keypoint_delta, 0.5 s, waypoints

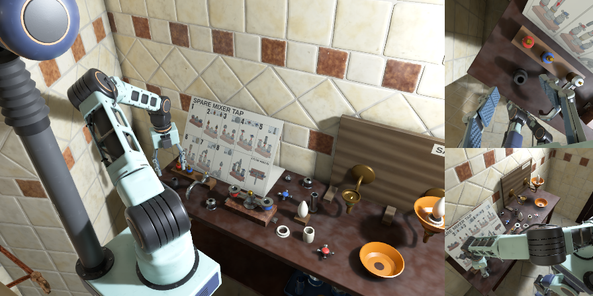R -251 887 1054, 1 100 -1, 95 -1 32, 80. Camera 991, -4 61 79, 100 6 0

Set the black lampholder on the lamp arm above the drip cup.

R504536497524500511473500493
